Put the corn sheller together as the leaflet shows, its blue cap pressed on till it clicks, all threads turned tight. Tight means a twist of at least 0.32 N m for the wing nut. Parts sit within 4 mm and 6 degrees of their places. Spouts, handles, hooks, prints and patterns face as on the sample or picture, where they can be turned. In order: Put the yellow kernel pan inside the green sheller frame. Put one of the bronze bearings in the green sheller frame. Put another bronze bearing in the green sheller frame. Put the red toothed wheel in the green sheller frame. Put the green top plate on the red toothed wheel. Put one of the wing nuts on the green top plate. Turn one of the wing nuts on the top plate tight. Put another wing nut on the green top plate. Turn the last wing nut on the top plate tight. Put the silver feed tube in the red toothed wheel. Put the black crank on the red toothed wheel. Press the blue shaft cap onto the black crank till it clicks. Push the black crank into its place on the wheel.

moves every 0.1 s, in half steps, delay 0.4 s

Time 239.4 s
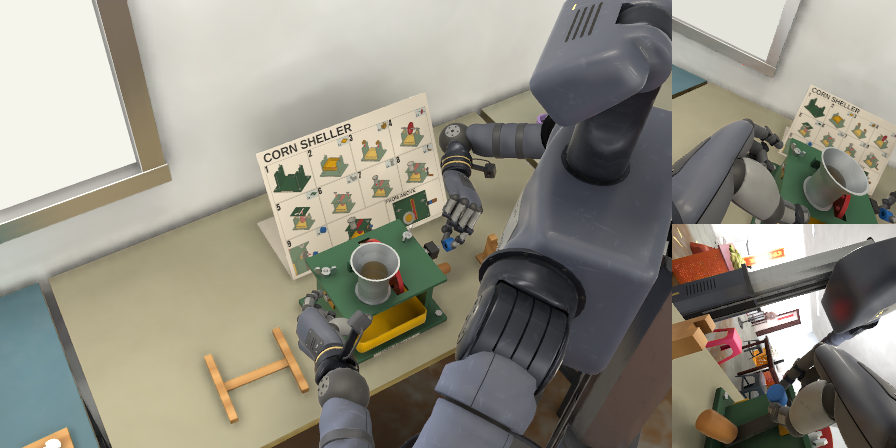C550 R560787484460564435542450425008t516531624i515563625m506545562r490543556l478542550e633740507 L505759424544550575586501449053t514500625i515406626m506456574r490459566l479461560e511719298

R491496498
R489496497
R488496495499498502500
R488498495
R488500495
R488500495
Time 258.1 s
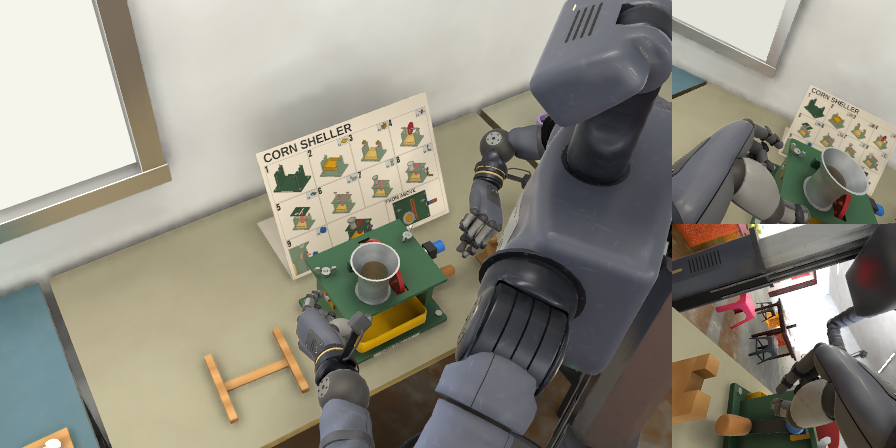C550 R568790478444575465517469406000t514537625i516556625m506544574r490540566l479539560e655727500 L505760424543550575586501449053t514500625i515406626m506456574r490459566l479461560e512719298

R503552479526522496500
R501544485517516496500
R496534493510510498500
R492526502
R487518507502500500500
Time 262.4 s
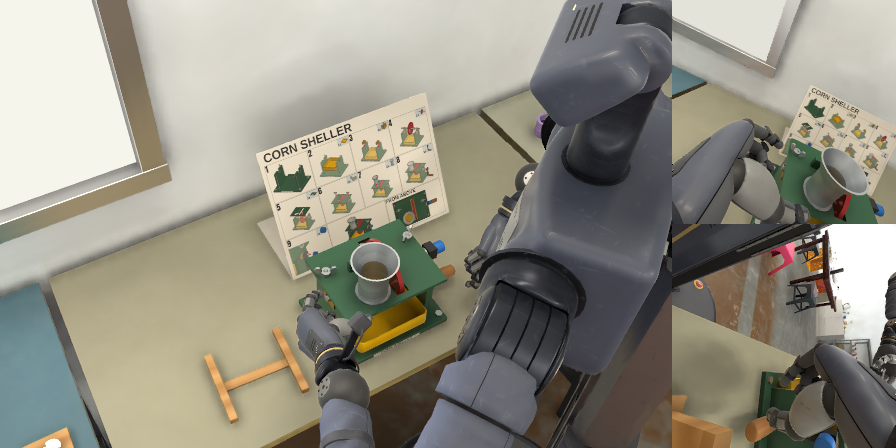C550 R571798472443582506491500400017t515524625i515569625m506544574r490540566l479539560e666722484 L505760424543550575586501449053t514500625i515406626m506456574r490459566l479461560e512719298

hold
R496500509500492502500
R492502518499484504500
R489508531499476506500
R488516542499470506500
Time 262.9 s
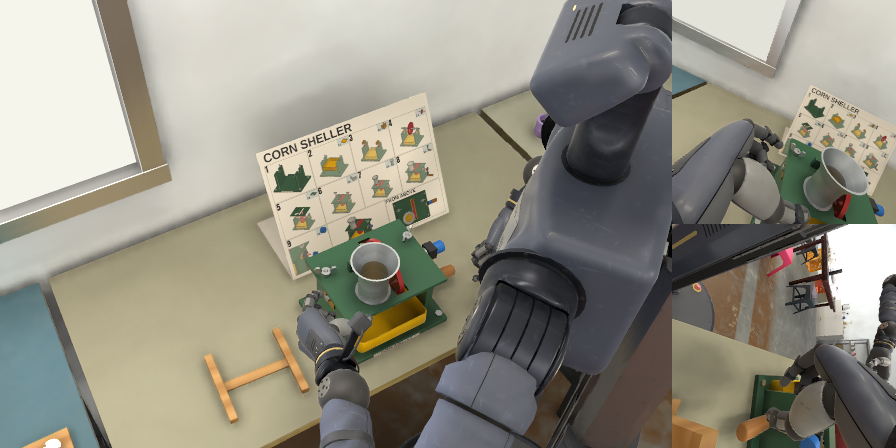C550 R573794471443582506491500400017t515524625i515569625m506544574r490540566l479539560e669717484 L505760424543550575586501449053t514500625i515406626m506456574r490459566l479461560e512719298

R484526545499468506500
R483536539498470507500
R487534524497478505500
R490528511500488502500
R490522500
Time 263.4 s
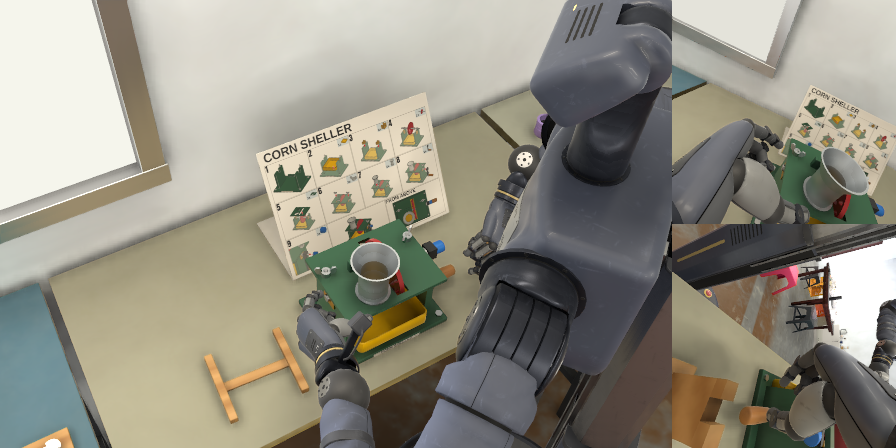C550 R570796478439579493511500401017t515524625i515569625m506544574r490540566l479539560e664720494 L505760424543550575586501449053t514500625i515406626m506456574r490459566l479461560e512719298

R487518497
R484520496500500500500
R484522494
R487516491
R497510486
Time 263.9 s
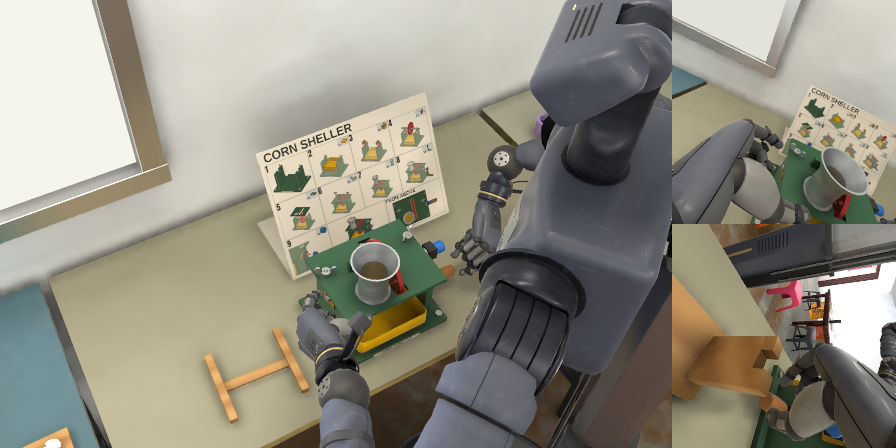C550 R567804482438577484525500403017t515524625i515569625m506544574r490540566l479539560e655727500 L505760424543550575586501449053t514500625i515406626m506456574r490459566l479461560e512719298

R504502483
R510496481
R510496481
R507498486t499501499
R501500498t499502499
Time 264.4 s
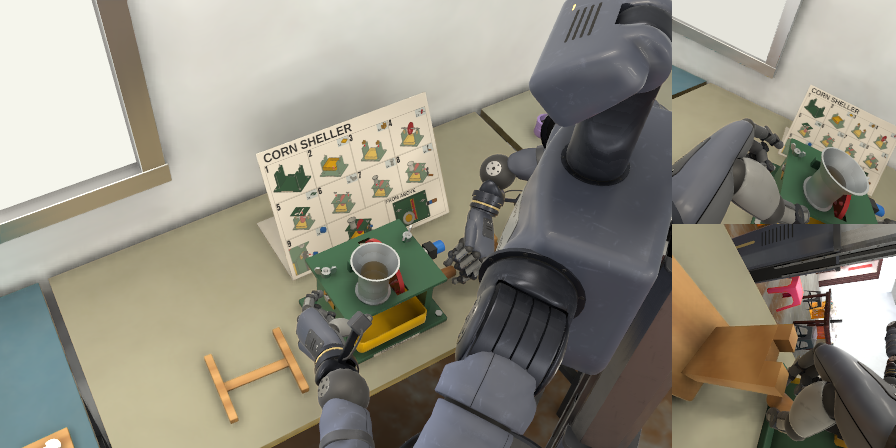C550 R564808480438577484525500403018t515524625i515569625m506544574r490540566l479539560e652732499 L505760424543550575586501449053t514500625i515406626m506456574r490459566l479461560e512719298

R496500509t499503499
R490502517
R488504519
R489504521t500502500
R489504521
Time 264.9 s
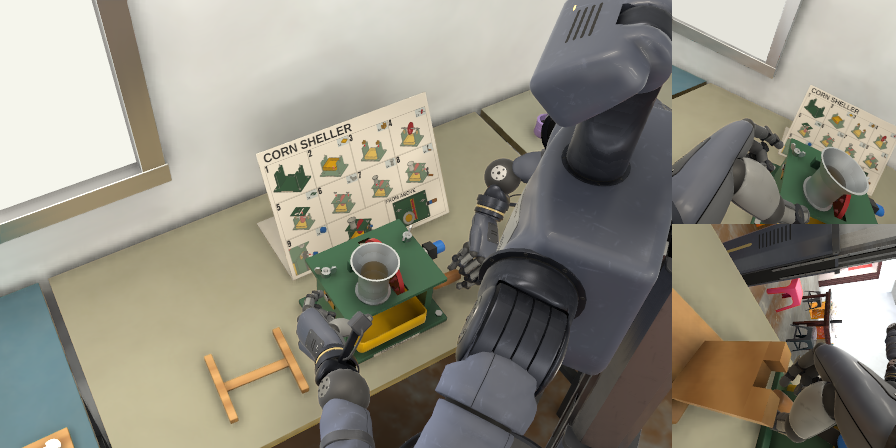C550 R565808477438577484525500403018t515523624i515569625m506544574r490540566l479539560e654731497 L505760424543550575586501449053t514500625i515406626m506456574r490459566l479461560e512719298

R490502517t500500501
R493502512t500499500
R496500509t500499500
R496500509
R496500507
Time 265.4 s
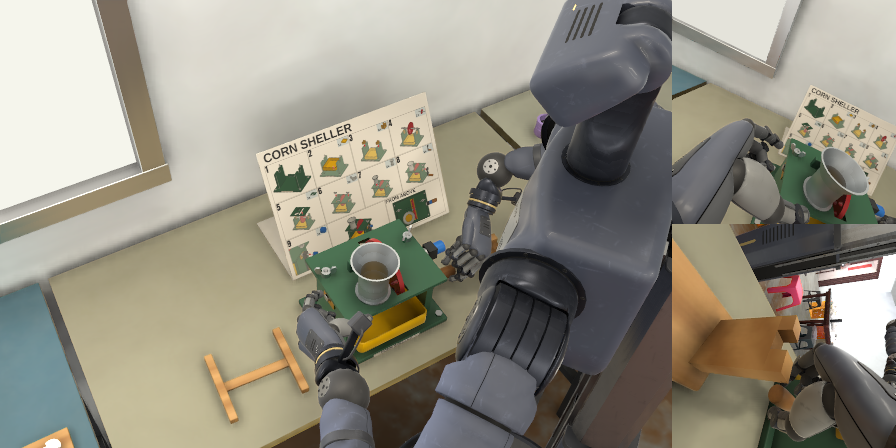C550 R562809483438577484525500403016t515526624i515569625m506544574r490540566l479539560e650733500 L505760424543550575586501449053t514500625i515406626m506456574r490459566l479461560e512719298

R495500505
hold
R500500502
hold
hold
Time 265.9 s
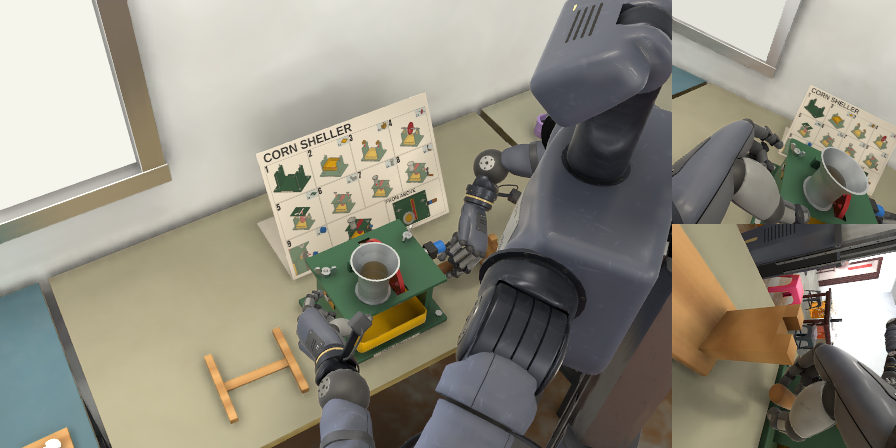C550 R561809485438577484525500403017t515525624i515570625m506544574r490540566l479539560e649733500 L505760424543550575586501449053t514500625i515406626m506456574r490459566l479461560e512719298

hold
R499500502
hold
R499500502
R499500502
R497498505
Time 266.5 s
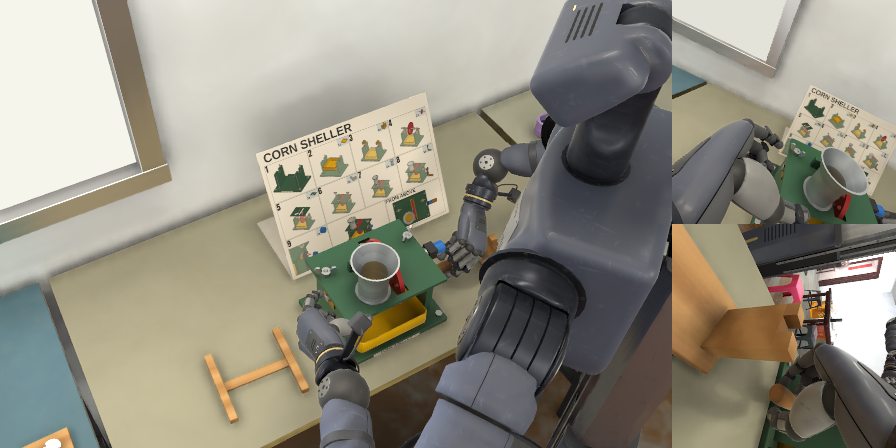C550 R561809485438577484525500403017t515525624i515570625m506544574r490540566l479539560e648733501 L505760424543550575586501449053t514500625i515406626m506456574r490459566l479461560e512719298

hold
R499500502
hold
hold
hold
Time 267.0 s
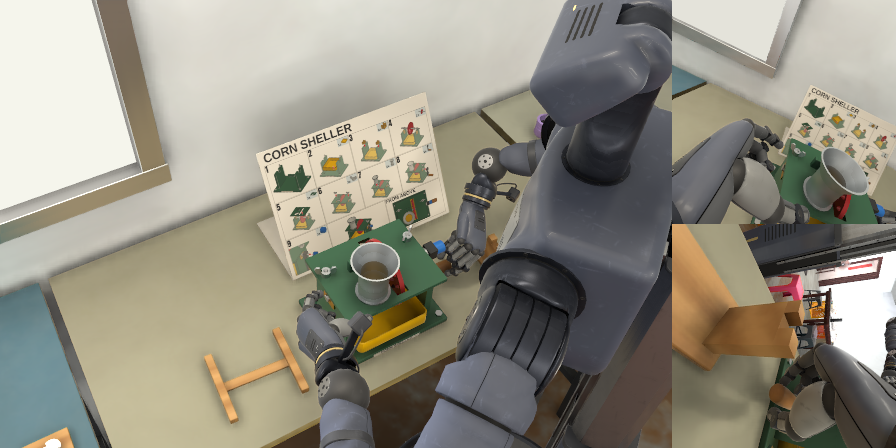C550 R560809486438577484525500403017t515525624i515570625m506544574r490540566l479539560e648733501 L505760424543550575586501449053t514500625i515406626m506456574r490459566l479461560e512719298

hold
R500500498
R501500498
R503500495
R503500495
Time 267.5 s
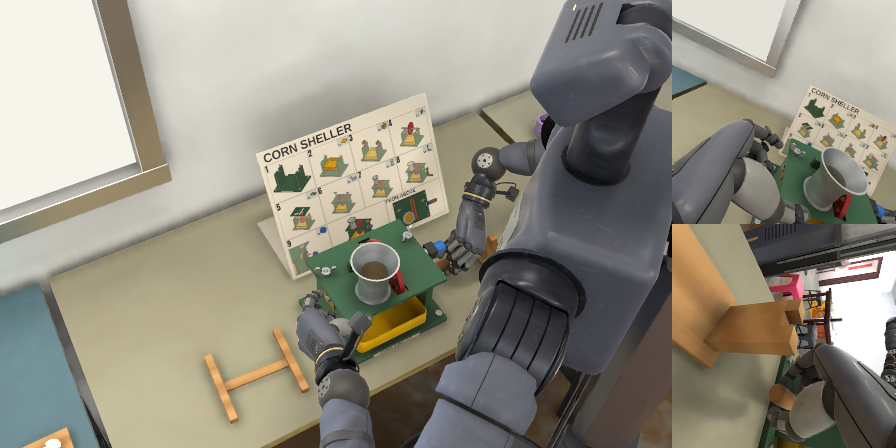C550 R560809486438577484525500403017t515525624i515570625m506544574r490540566l479539560e648733501 L505760424543550575586501449053t514500625i515406626m506456574r490459566l479461560e512719298

R503500495
R503500495
R503500495
R503500495
R503500495
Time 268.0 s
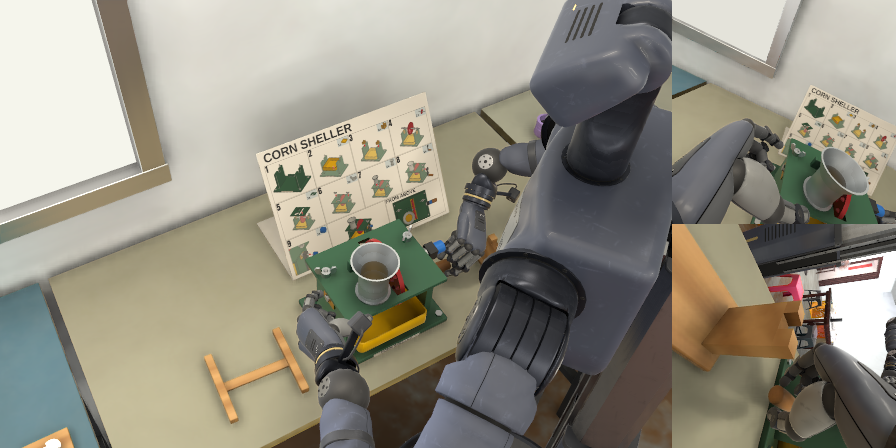C550 R561809486438577484525500403017t515525624i515570625m506544574r490540566l479539560e648733501 L505760424543550575586501449053t514500625i515406626m506456574r490459566l479461560e512719298

hold
hold
hold
hold
hold
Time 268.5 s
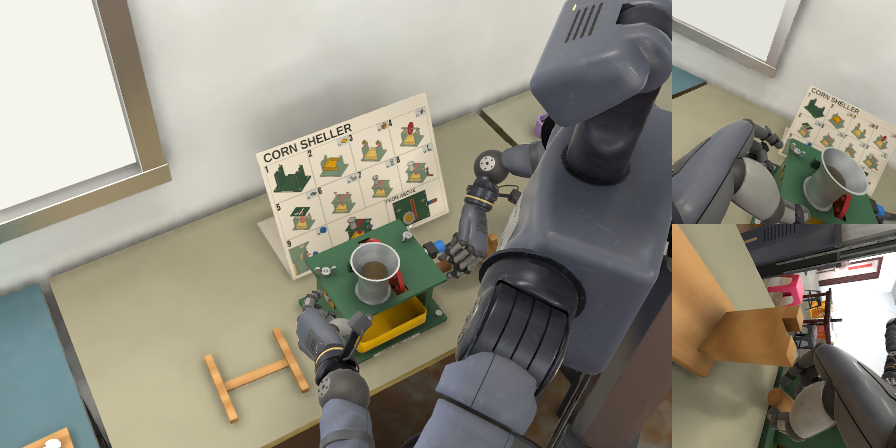C550 R561809484438577484525500403017t515525624i515570625m506544574r490540566l479539560e649733500 L505760424543550575586501449053t514500625i515406626m506456574r490459566l479461560e512719298

hold
hold
hold
hold
hold
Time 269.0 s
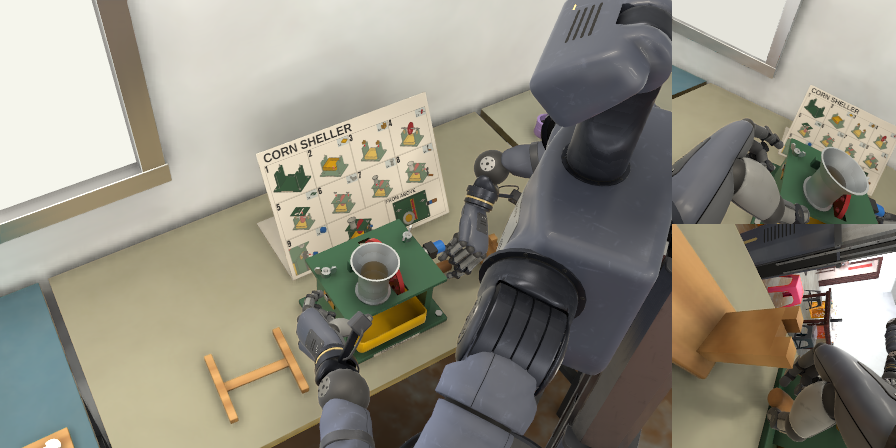C550 R561809484438577484525500403017t515524624i515570625m506544574r490540566l479539560e649733500 L505760424543550575586501449053t514500625i515406626m506456574r490459566l479461560e512719298

R500500502
R499500504
R497500505
hold
R499500502
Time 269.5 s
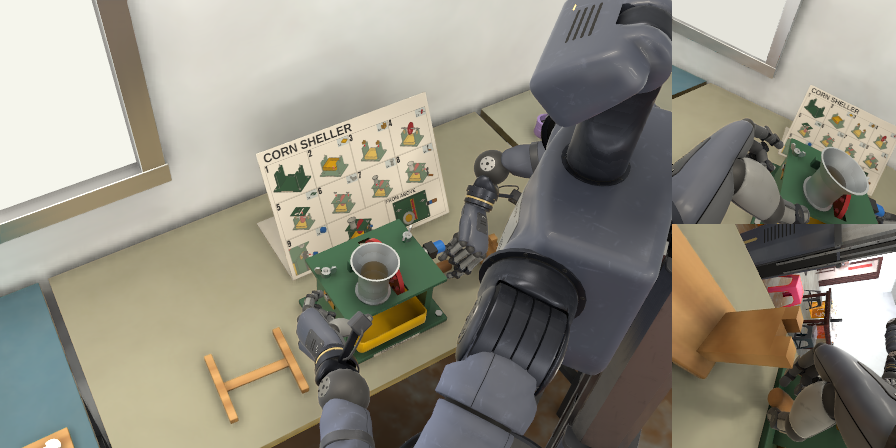C550 R561809484438577484525500403017t515524624i515570625m506544574r490540566l479539560e649733500 L505760424543550575586501449053t514500625i515406626m506456574r490459566l479461560e512719298

hold
hold
hold
R501500498
R503500495
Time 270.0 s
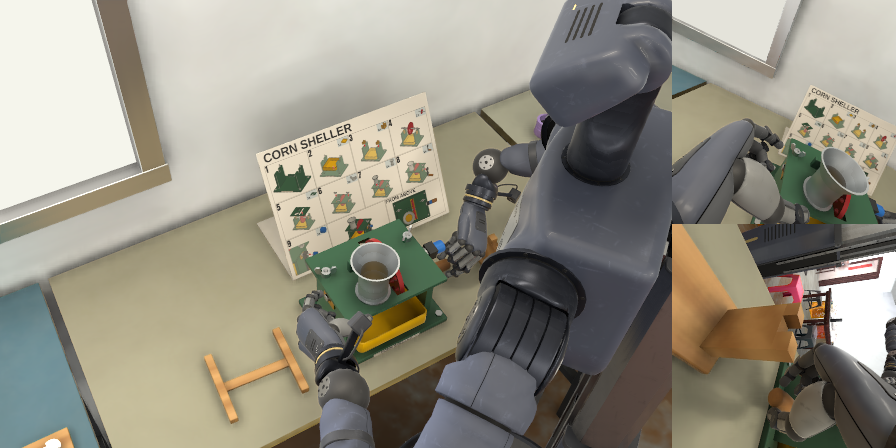C550 R561809485438577484525500403017t515524624i515570625m506544574r490540566l479539560e648733501 L505760424543550575586501449053t514500625i515406626m506456574r490459566l479461560e512719298

R504500493
R506500490
R504500491
R502500493
R503500495
R503500495
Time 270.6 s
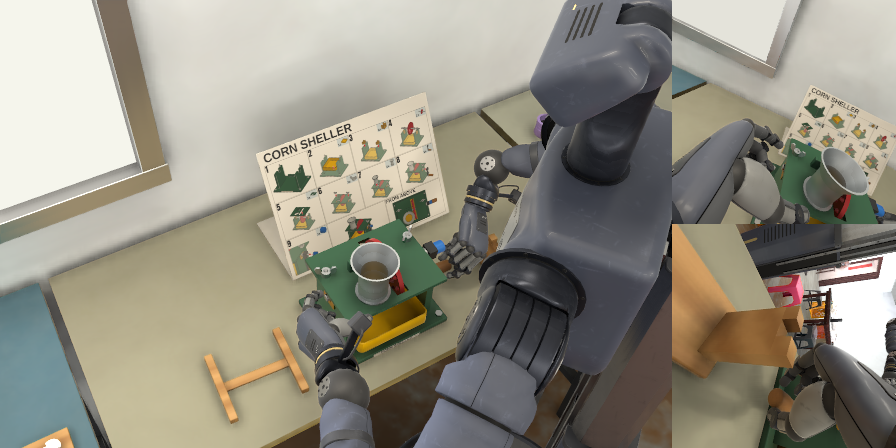C550 R562809484438577484525500403017t515524624i515570625m506544574r490540566l479539560e649733500 L505760424543550575586501449053t514500625i515406626m506456574r490459566l479461560e512719298

hold
R501500498t501500500
R501500498
hold
hold
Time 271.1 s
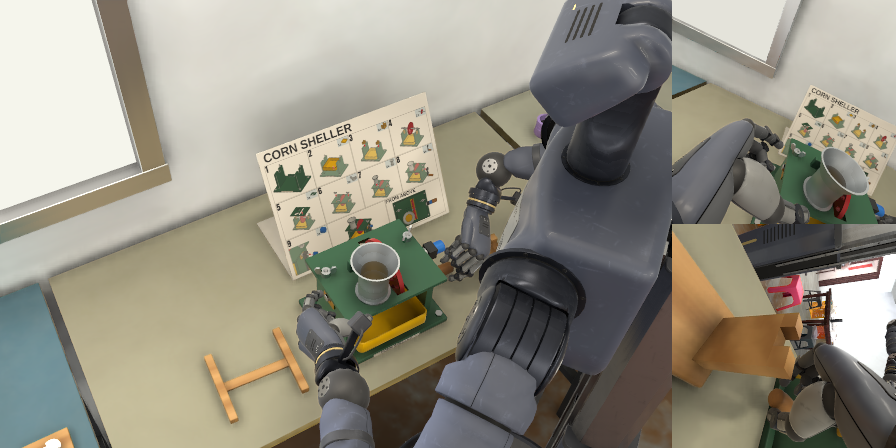C550 R562809483438577484525500403018t515524624i515570625m506544574r490540566l479539560e650733500 L505760424543550575586501449053t514500625i515406626m506456574r490459566l479461560e512719298

hold
hold
hold
hold
hold
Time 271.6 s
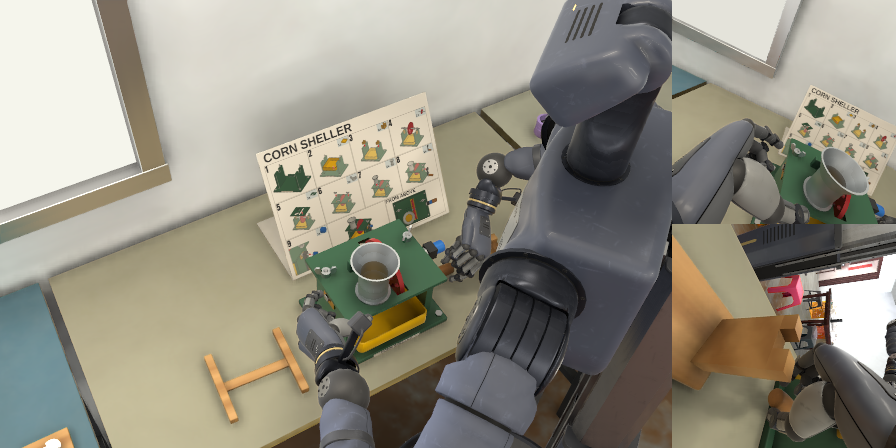C550 R563809482438577484525500403018t515524624i515570625m506544574r490540566l479539560e650733499 L505760424543550575586501449053t514500625i515406626m506456574r490459566l479461560e512719298

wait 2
R499498502
hold
R499500502
R499500502
R499500502
R499500502
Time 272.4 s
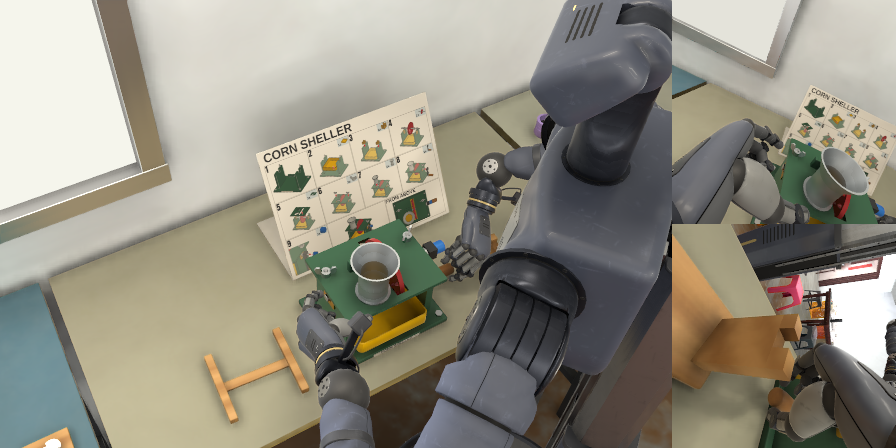C550 R562809483438577484525500403018t515524624i515570625m506544574r490540566l479539560e650732499 L505760424543550575586501449053t514500625i515406626m506456574r490459566l479461560e512719298

R499500502
hold
hold
R499500502
hold
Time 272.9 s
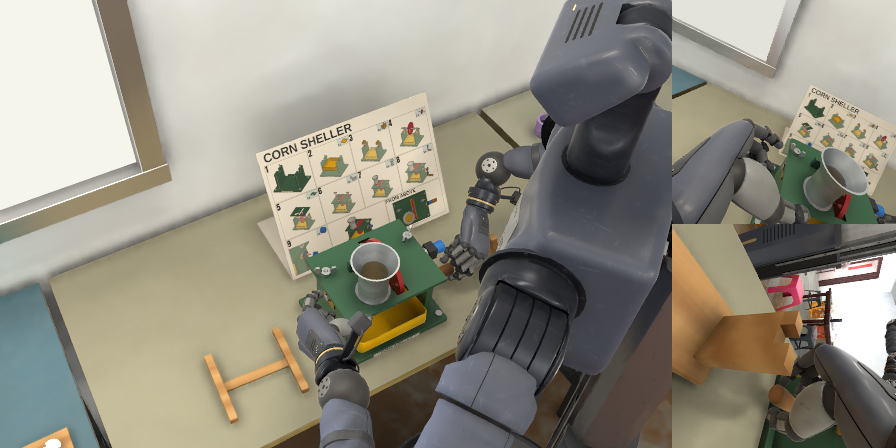C550 R562809483438577484525500403018t515524624i515570625m506544574r490540566l479539560e650733500 L505760424543550575586501449053t514500625i515406626m506456574r490459566l479461560e512719298

R500500500
hold
hold
Rt500491500i500509500
hold
hold
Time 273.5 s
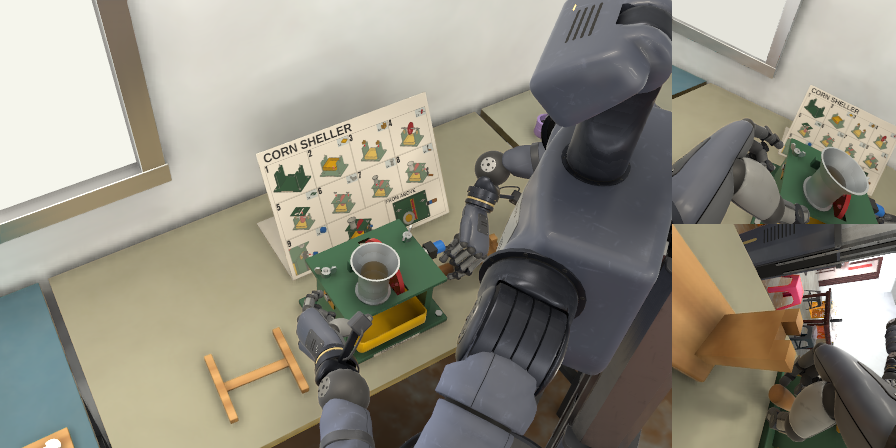C550 R562809484438577484525500403018t515524624i515570625m506544574r490540566l479539560e649733500 L505760424543550575586501449053t514500625i515406626m506456574r490459566l479461560e512719298

hold
hold
hold
hold
hold
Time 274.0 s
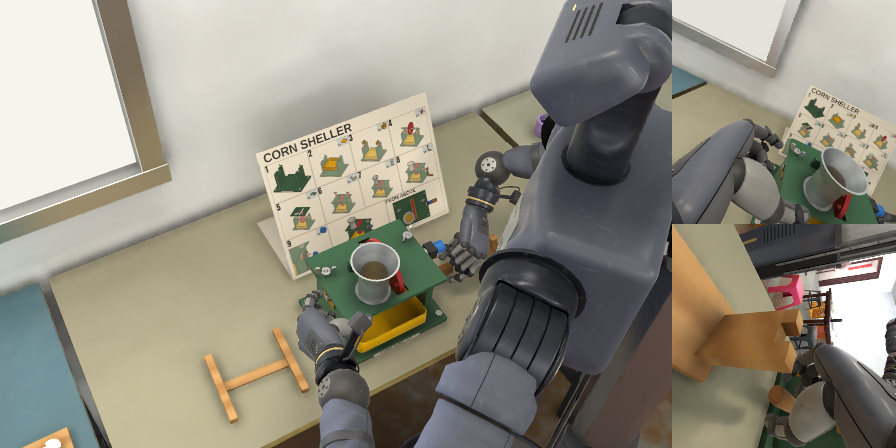C550 R562809484438577484525500403030t515516624i515578625m506544574r490540566l479539560e649733500 L505760424543550575586501449053t514500625i515406626m506456574r490459566l479461560e512719298

R507492502
R516482504
R522472505
R524464506
R524454506
R520444505
R516438504
